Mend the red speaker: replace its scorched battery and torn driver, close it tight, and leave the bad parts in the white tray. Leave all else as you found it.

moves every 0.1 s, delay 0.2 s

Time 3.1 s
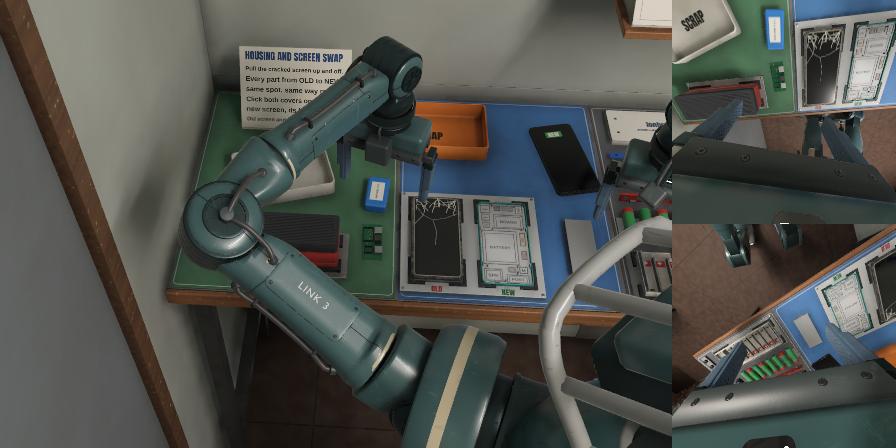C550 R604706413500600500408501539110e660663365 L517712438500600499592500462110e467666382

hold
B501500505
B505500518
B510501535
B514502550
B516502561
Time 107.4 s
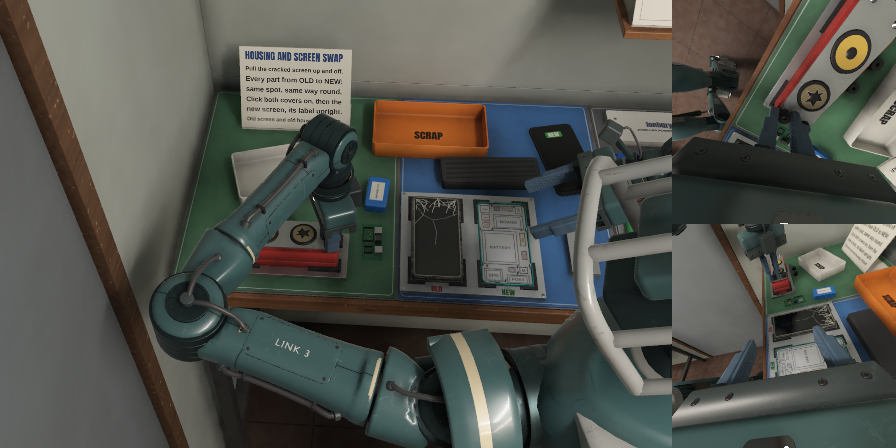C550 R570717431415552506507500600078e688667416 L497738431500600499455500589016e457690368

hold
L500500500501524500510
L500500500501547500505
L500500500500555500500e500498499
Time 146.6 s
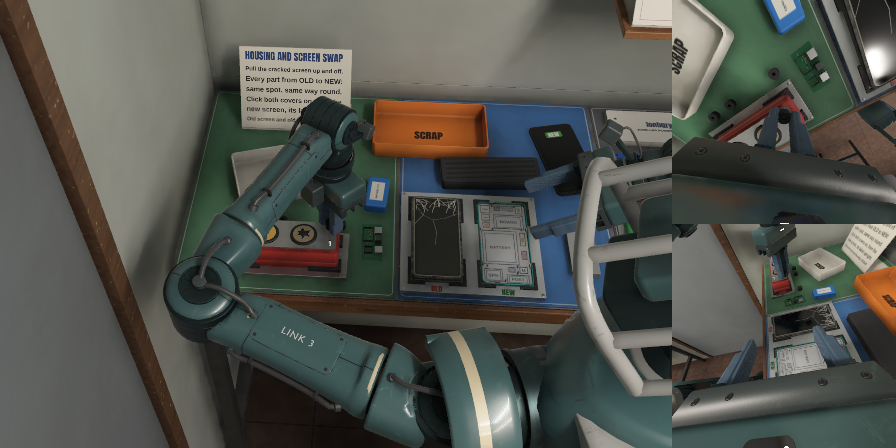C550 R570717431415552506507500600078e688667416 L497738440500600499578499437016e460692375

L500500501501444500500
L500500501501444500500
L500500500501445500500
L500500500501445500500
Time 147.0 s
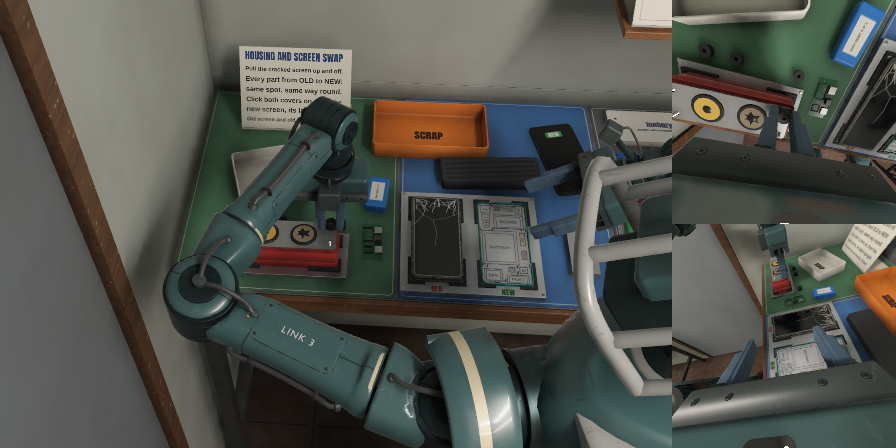C550 R570717431415552506507500600078e688667416 L497738440500600500599500516016e460691375

L500500500500444500500e500496499
L500500501500444500500
L500500500501444500500
L500500500501444499500
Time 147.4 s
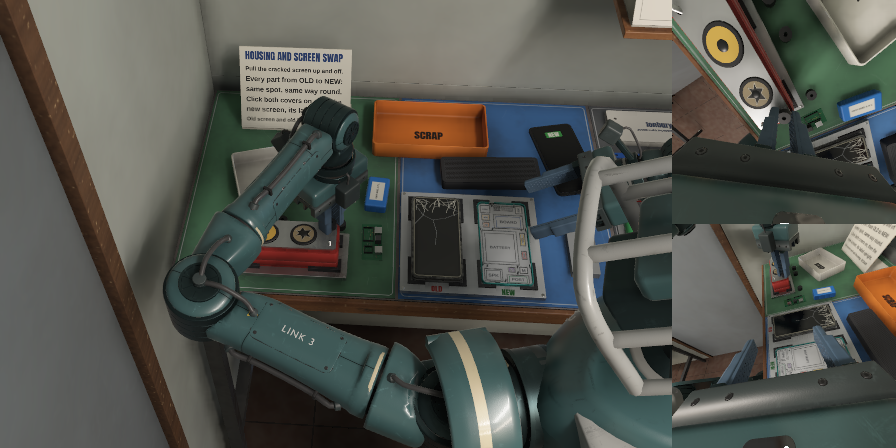C550 R570717431415552506507500600078e688667416 L497738440500600500555500584016e460690375

L499500500501444499500
L499500500500444500500e500496499
L500500500500448500500
L500500500501467500500
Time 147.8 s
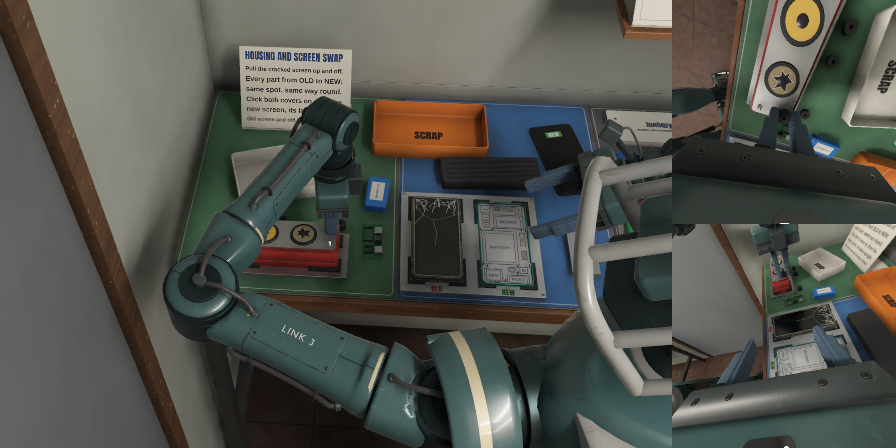C550 R570717431415552506507500600078e688667416 L497738440500600500475500597016e460690375

hold
hold
L500500501500500500500
hold
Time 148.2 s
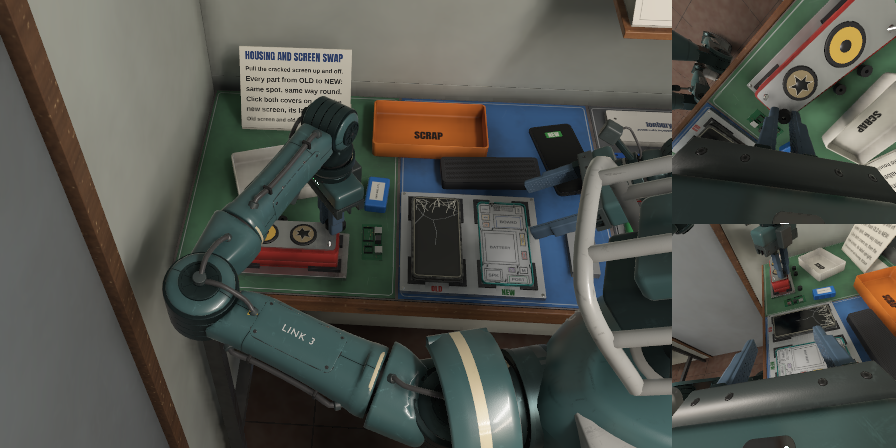C550 R570717431415552506507500600078e688667416 L497738440500600500448500585016e460690375

hold
L500500500501523500510
L500500500501547500505
L500500500500556500500e499500498
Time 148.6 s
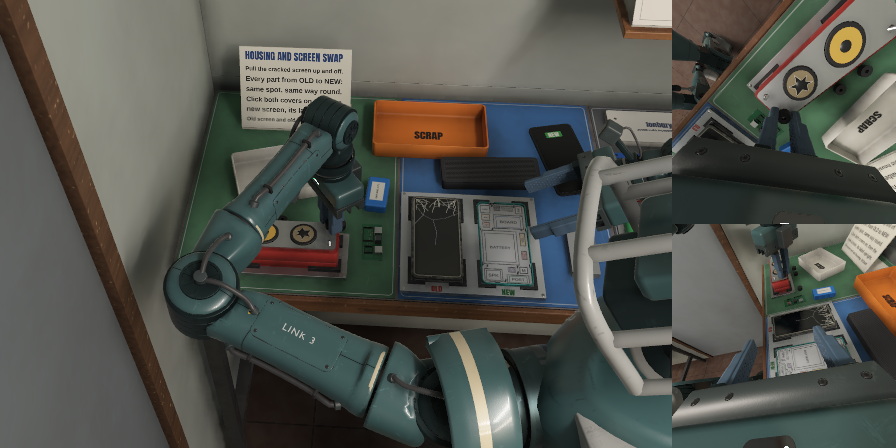C550 R570717431415552506507500600078e688667416 L497738440500600500459500591020e460690375

L500500500500555500500
L500500500500555500500
L500500500500555501500
L500500500500556501500e500500500
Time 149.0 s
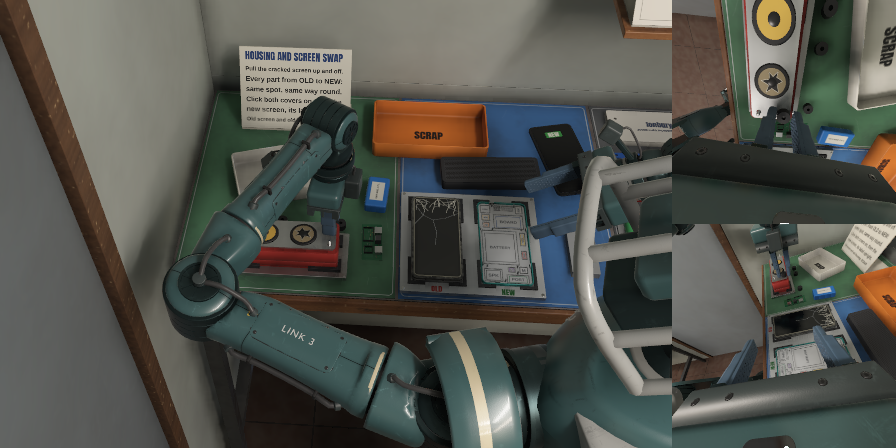C550 R570717431415552506507500600078e688667416 L497738440500600500540500592021e460691375

L500500500500556500500
L500500500500556500500
L500500500500556501500
L500500500500555501500e500500500
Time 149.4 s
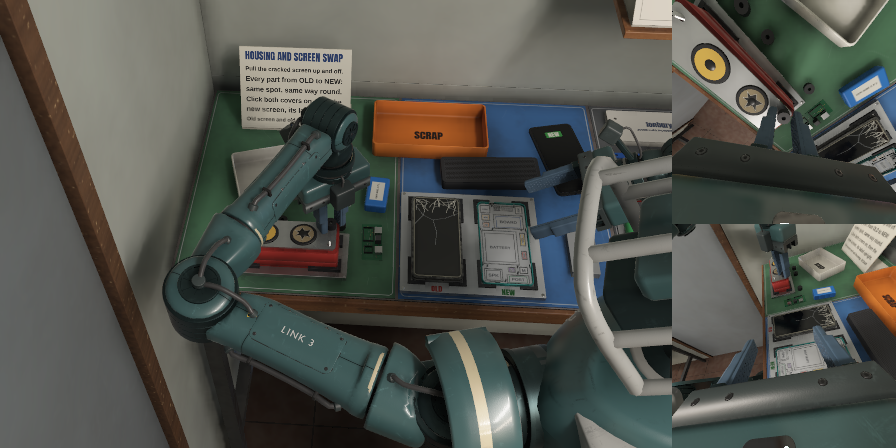C550 R570717431415552506507500600078e688667416 L497738440501600500595499531021e460692375

L500500500500556501500
L500500500499556501500
L500500500499556500500e500499500
L500500500500556500500
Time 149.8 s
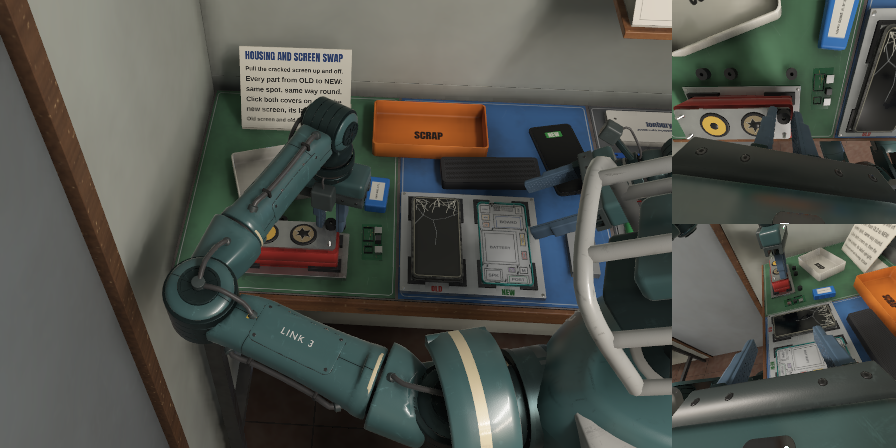C550 R570717431415552506507500600078e688667416 L497738440500600500587500451021e460692375

L500500500500555500500
L500500500500556501500
L500500500500556501500
L500500500500556500500e500500500
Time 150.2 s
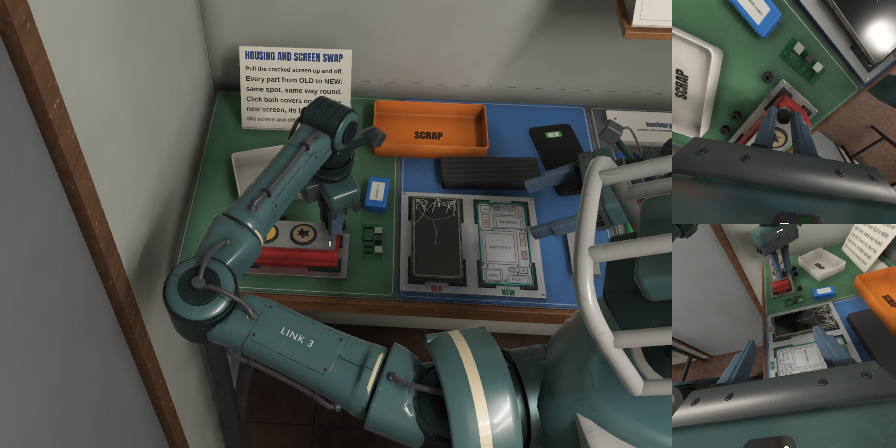C550 R570717431415552506507500600078e688667416 L497738440500600500522500402021e460693375

L500500500500556500500
L500500500500556501500
L500501500500555501500
L500500500500556500500e500500500
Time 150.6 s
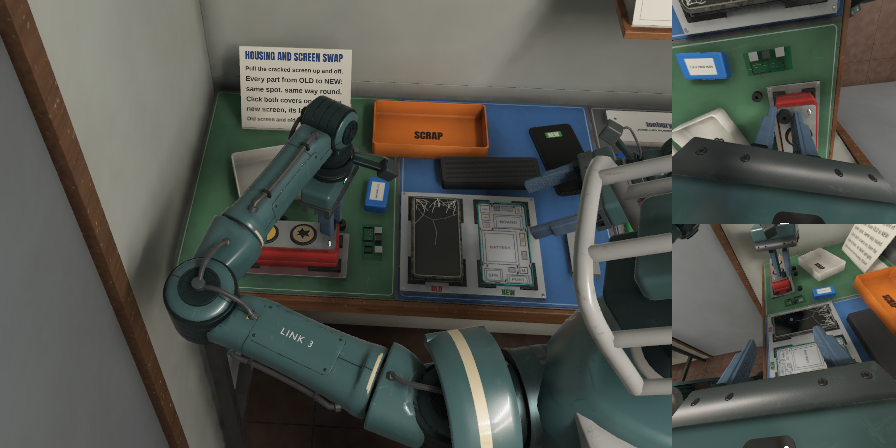C550 R570717431415552506507500600078e688667417 L497738440500600500442500418021e460693376

L500500500500556500500
L500500500500556500500
L500500500500552501500
L500500500500532501500e500497499
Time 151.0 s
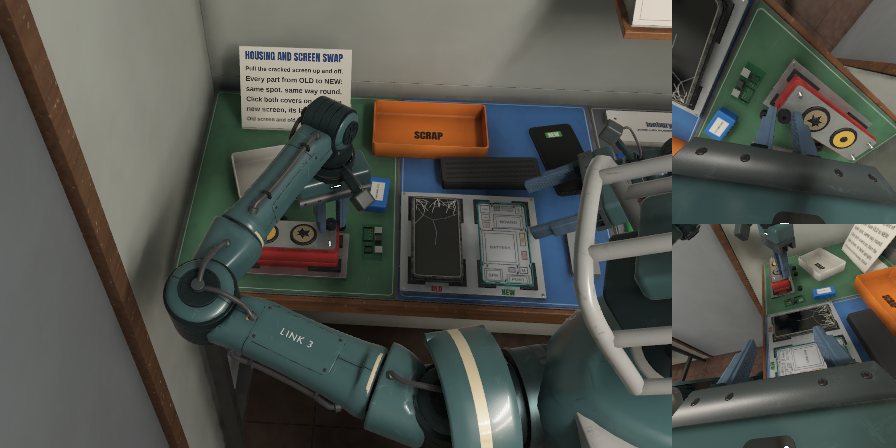C550 R570717431415552506507500600078e688667417 L497738440500600500401500488021e460694376

Re500501500 L500500500500508500490
L500499500500479499500
L500500500500456499500
L500500500500446500500
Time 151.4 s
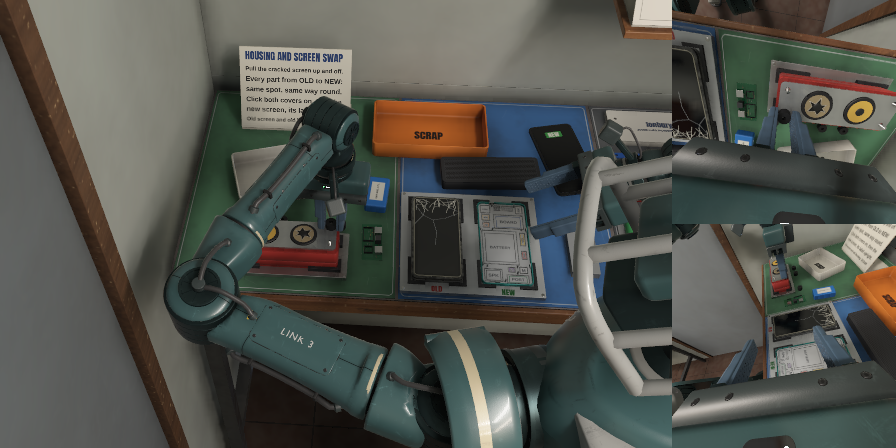C550 R570717431415552506507500600078e688667417 L497738440500600500400500503017e460693375

L500500500500444500500
L500500500500444499490
L500500500500444499500e500497499
L500500500500444499500
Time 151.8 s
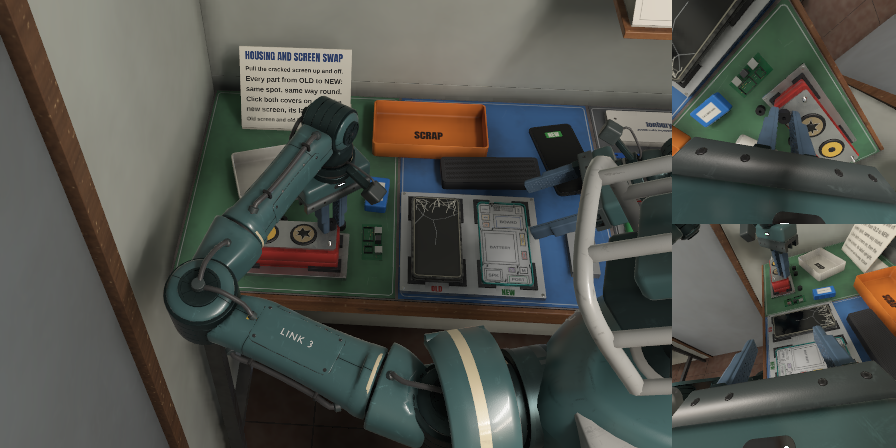C550 R570717431415552506507500600078e688667417 L497738440500600500429500429016e460694376

L500500500501444499500
L500500500501444499500
L500500500500445499500e500496499
L500500500500444499500
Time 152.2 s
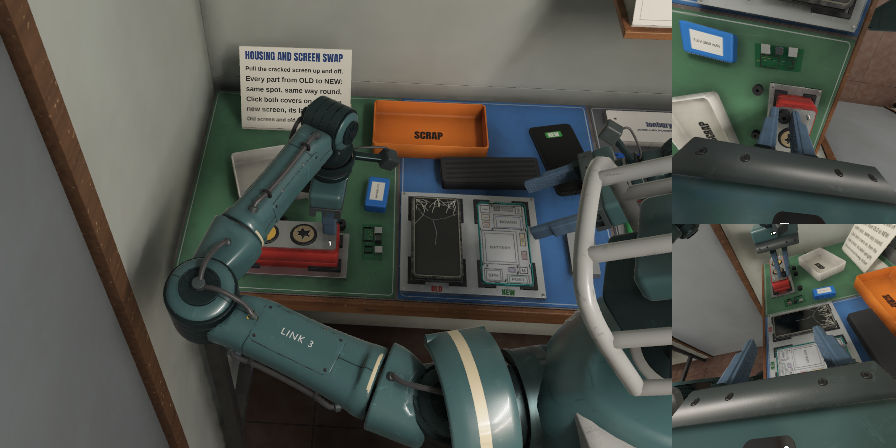C550 R570717431415552506507500600078e688667416 L497738440500600500505500400016e460693375

L500500500501443500500
L500500500501444500500
L500500501500444500500
L500500501500444500500e500498500
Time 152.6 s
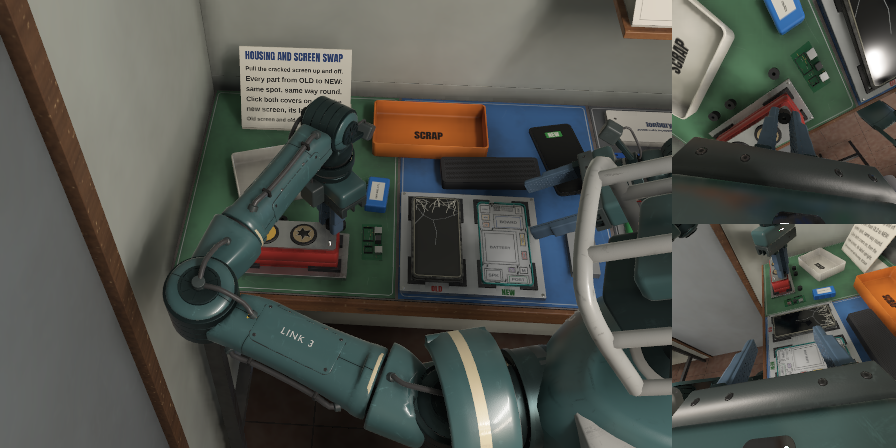C550 R570717431415552506507500600078e688667416 L497738440500600500578500437016e460692375

L500500501501444500500
L500500500501444500500e500497499
L500500500501444500500
L500500500501444500500
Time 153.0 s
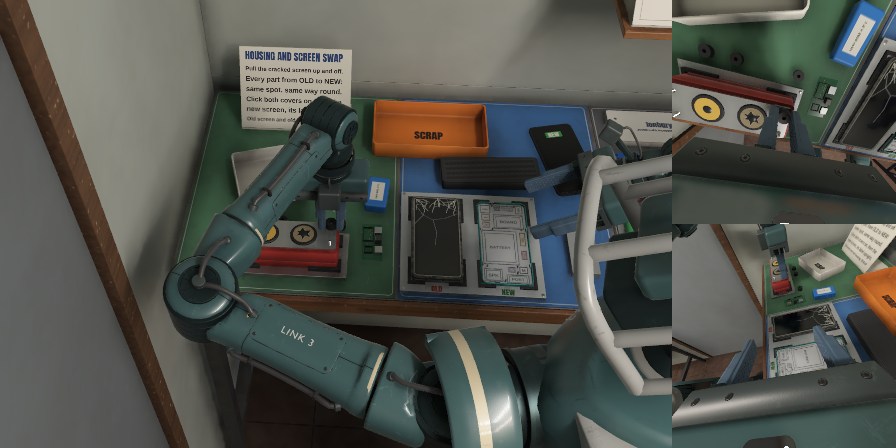C550 R570717431415552506507500600078e688667417 L497738440500600499599500516016e460691375

L499500501501445500500e500497499
L499500501500445500500
L499500500501444500500
L500500500501444500500e500497499
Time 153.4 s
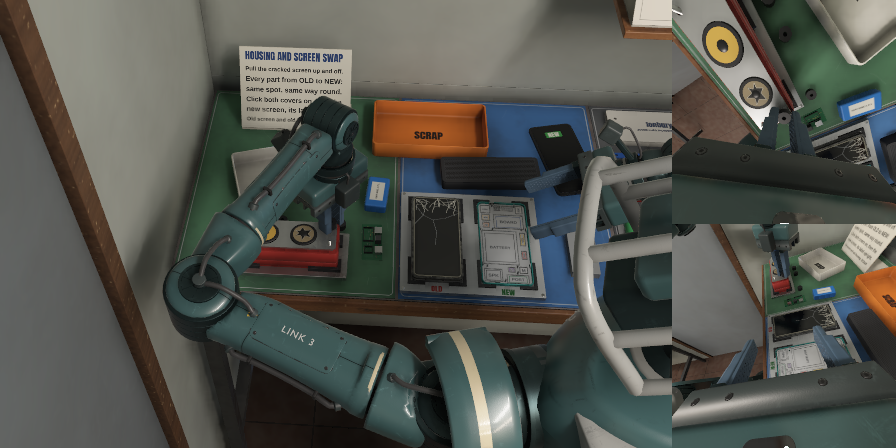C550 R570717431415552506507500600078e688667417 L497738440500600500555500584016e460691375

L500500500500444500500
L500500500500444500500
L500500500501448500500
L500500500501467500500
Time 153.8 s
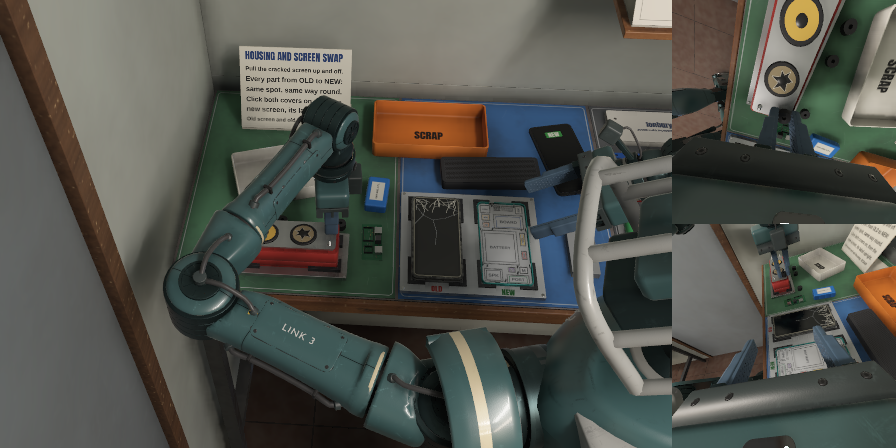C550 R570717431415552506507500600078e688667417 L497738440500600499475501597016e460690375

L500500500501488500500
hold
L500500500500500500500
hold
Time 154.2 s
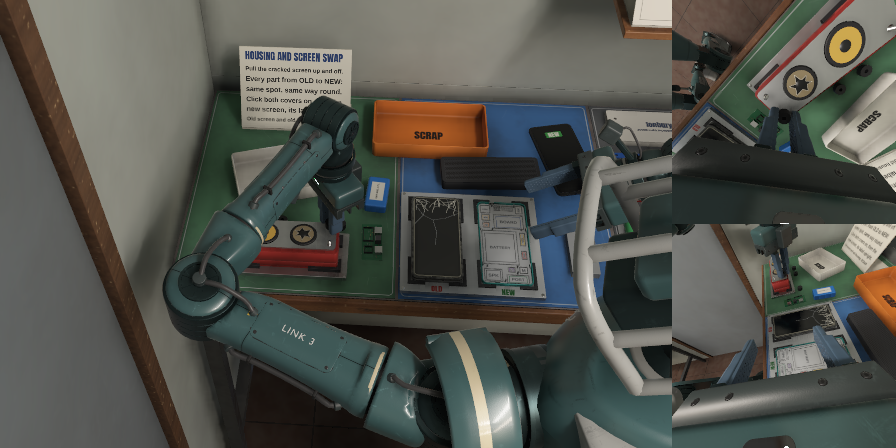C550 R570717431415552506507500600078e688667417 L497738440500600500448500585016e460690375

L500500500500504500510
L500500500500523500505e500497499
L500500500500544500500
L500500500500554500500
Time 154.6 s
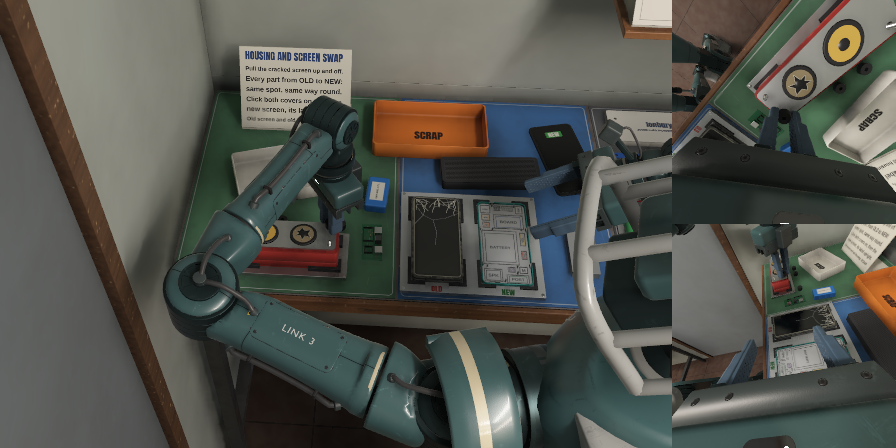C550 R570717431415552506507500600078e688667417 L497738440500600500460500592016e460690375

L499500500501556500500
L500500500500556500500e500500500
L500500500500556501500
L500499501500556500500
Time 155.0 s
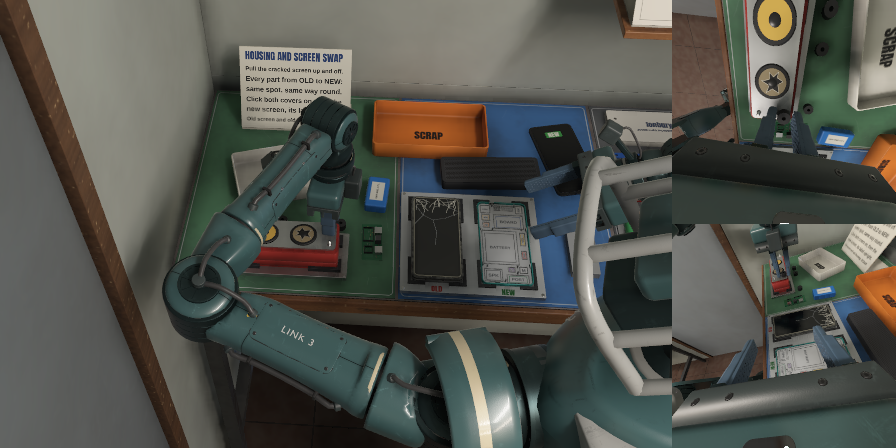C550 R570717431415552506507500600078e688667417 L497738440500600500540500592021e460691375

L500500500500555500500
L500500500500556500500e500500500
L500501500500556501500
L500500500500556501500
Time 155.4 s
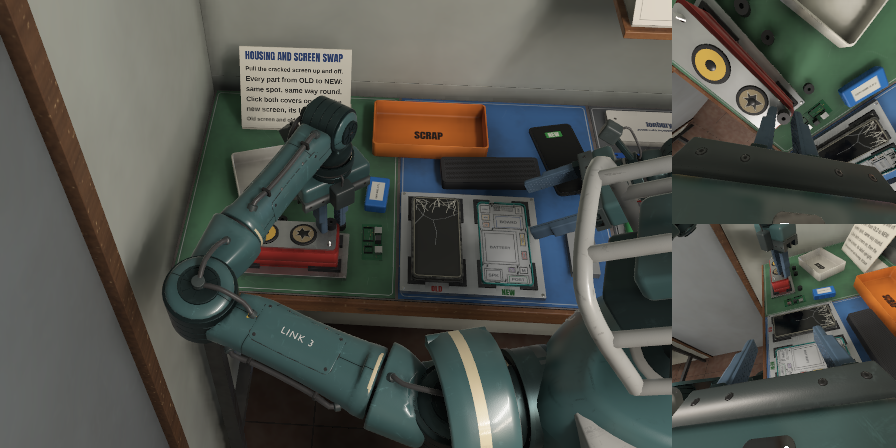C550 R570717431415552506507500600078e688667417 L497738440501600500595499532021e460691375

L500500500500556501500
L500500500500556501500e500500500
L500500500499555501500
L500500500499556500500
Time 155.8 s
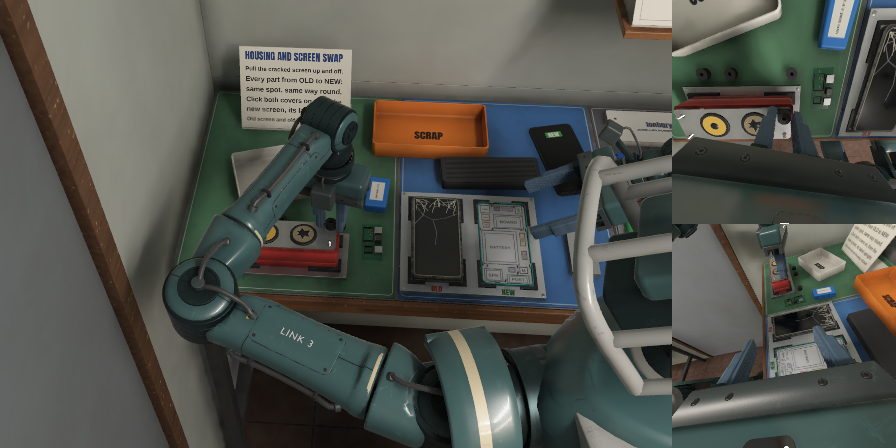C550 R570717431415552506507500600078e688667417 L497738440500600500587500451021e460692375

L500500500500556500500
L500500500500556500500e499499498
L500500500500556501500
L500500500500556501500
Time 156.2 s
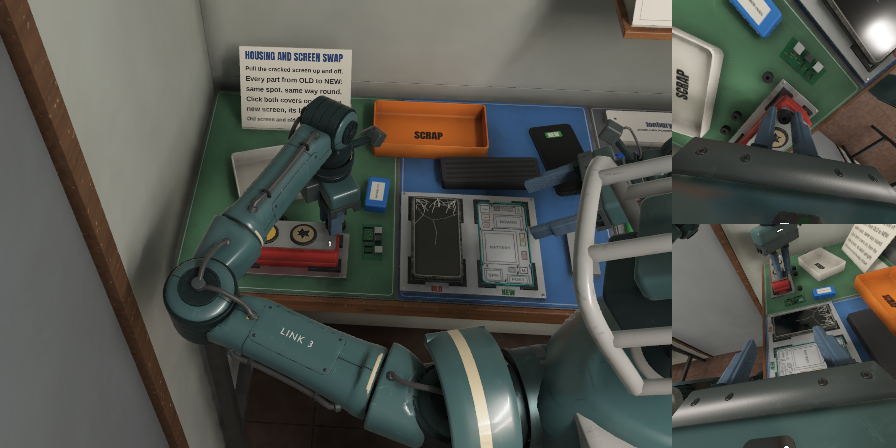C550 R570717431415552506507500600078e688667417 L497738440500600500522500402021e460693375

L500500500500556500500
L500500500500556500500
L500500500500556500500e500500500
L500500500500556501500
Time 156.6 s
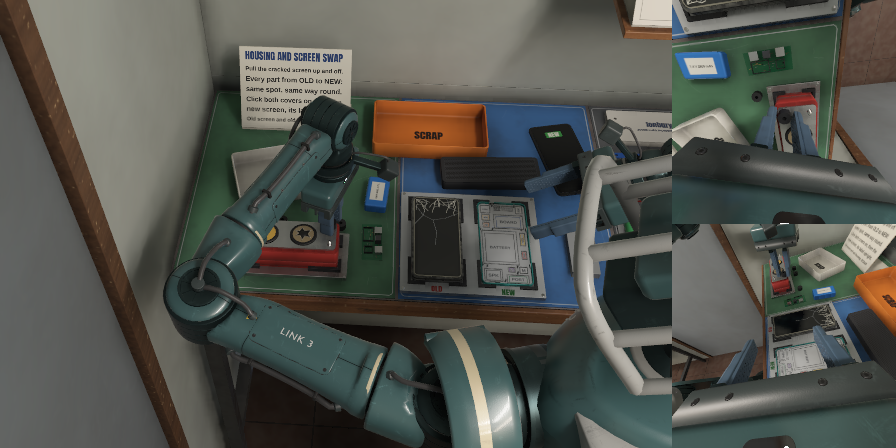C550 R570717431415552506507500600078e688667417 L497738440500600500442500418021e460694376

L500500500500555501500
L500500499500556500500e500501500
L500500500500552500500
L500500500500533500500
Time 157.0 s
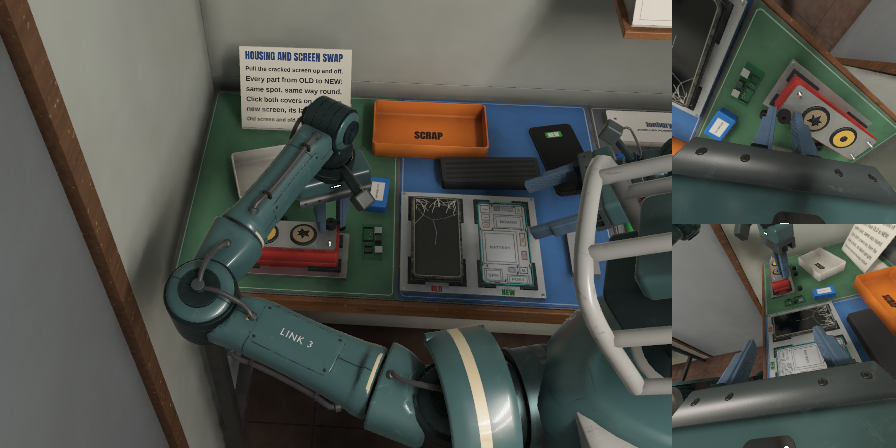C550 R570717431415552506507500600078e688667417 L497738440500600500401500488021e460694376

L500500500500508500490
L500500500500478500500
L500500500500456500500e500496499
L500500500500446500500
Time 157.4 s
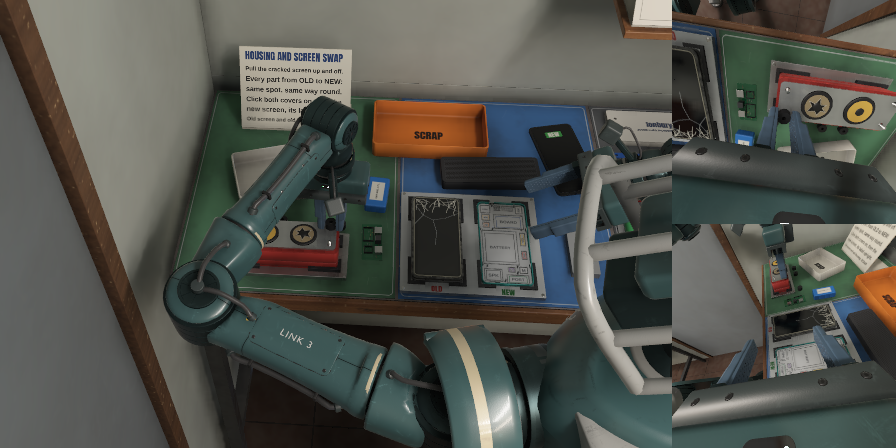C550 R570717431415552506507500600078e688667417 L497738440500600500400500503017e460694376

L500500500500444500500
L500500500500444499490
L500500500500444499500e500496499
L500500500500444500500
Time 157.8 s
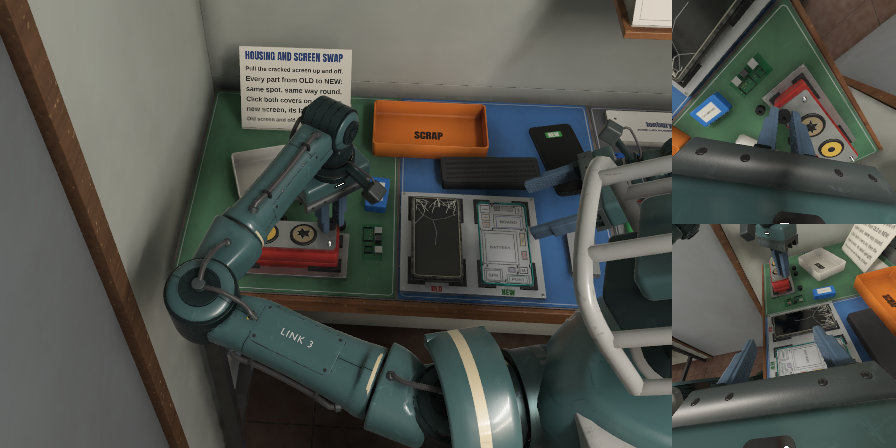C550 R570717431415552506507500600078e688667417 L497738440500600500430500429016e460694376

L500500500501444500500
L500500500501444499500
L500500500501445499500
L500500501500444500500e500498500
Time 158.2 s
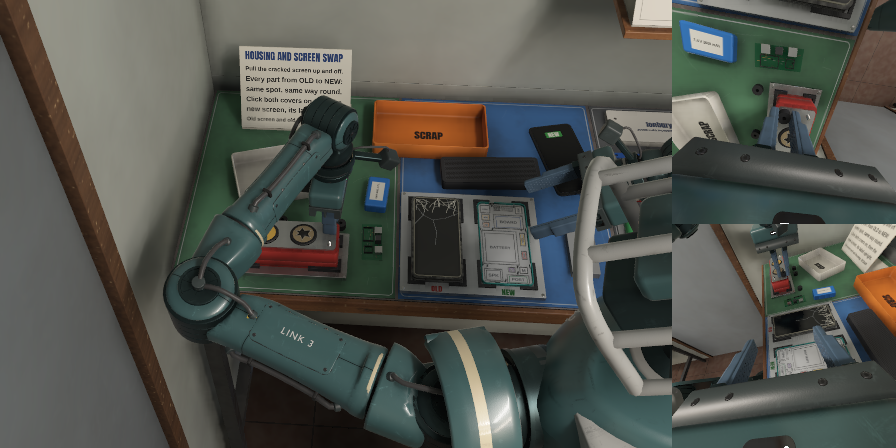C550 R570717431415552506507500600078e688667417 L497738440500600500506500400016e460693375

L500500501500444500500
L500500501501444500500
L500500500501444500500e499497497
L500500500501444500500
